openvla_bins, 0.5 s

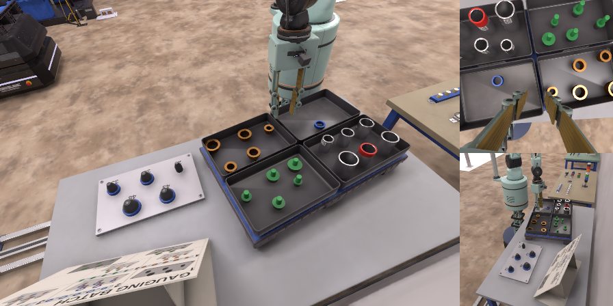R 193 -155 762, 8 70 71, -99 15 -5, 51. Base. Camera 666, -7 -64 -77

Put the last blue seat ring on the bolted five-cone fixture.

174 126 124 133 118 120 74 128 128 128
